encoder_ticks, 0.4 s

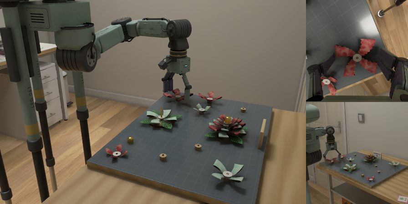R joints -99 95 79 130 -101 -95 -92, 530 198 49, 0 0 -100, -86 50 -1, 102. Torso joints 616. Base. Camera 874 -784 449, -38 84 -39, 91 41 0
926,3133,2942,3522,894,967,1003,102,616,0,0,2048

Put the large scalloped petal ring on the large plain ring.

926,3133,2942,3521,894,967,1003,86,616,0,0,2048
